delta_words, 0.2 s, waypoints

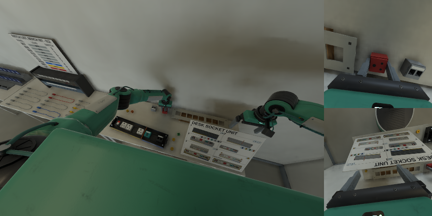R 417 514 229, 0 100 -1, -97 0 24, 110. L 28 829 552, 1 100 0, -98 1 20, 47. Base. Head 14 55. Camera 857, 0 82 57, 100 0 0

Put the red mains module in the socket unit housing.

R right 0 tipaway 0 L left 3 up 63 near 2 tipaway 0 close 10 B500500500
